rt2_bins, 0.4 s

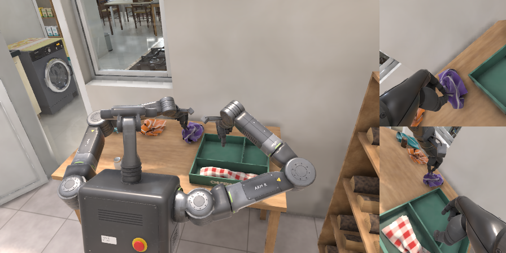R 492 -251 932, 0 0 -100, 94 34 0, 27, tips 15 17 124, 15 76 125, 6 44 74, -10 40 65, -22 39 60. L 669 -41 878, 12 -4 -99, -98 15 -12, 0, tips 16 -40 123, 16 -54 124, 7 -45 63, -10 -43 56, -22 -42 51. Base. Camera -451 -347 1605, 82 21 -53, 20 -98 -6

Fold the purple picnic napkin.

0 130 130 129 135 129 125 179 128 128 128 128 128 128 128 128 128 128 128 128 128 128 128 126 140 176 123 111 118 255 128 128 128 128 128 128 128 128 128 128 128 128 128 128 128 128 128 128
